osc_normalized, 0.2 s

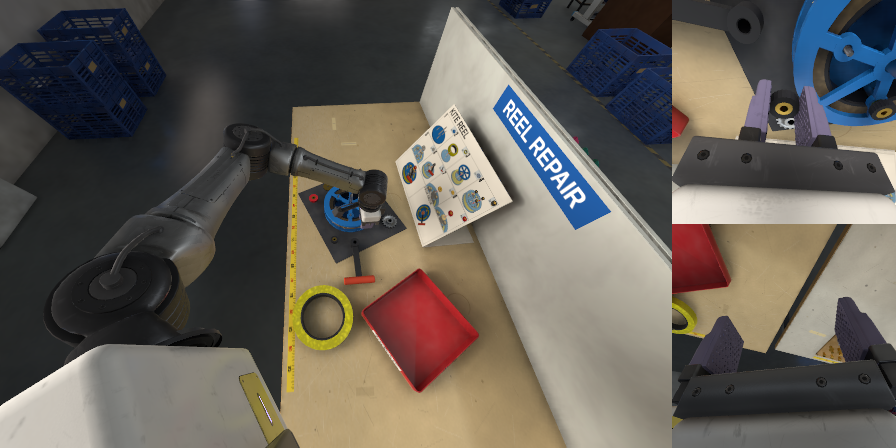R 400 -340 361, 0 0 -100, 0 -100 0, 94. L 513 294 92, 0 0 -100, 54 84 0, 27. Head 52 60. Camera 200 52 741, 30 39 -87, 79 -61 0

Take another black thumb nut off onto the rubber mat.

[0.000, 0.000, 0.000, 0.000, 0.000, 0.000, -1.00, 0.007, -0.060, -0.040, 0.001, 0.002, -0.568, 1.00, 0.000, 0.000]
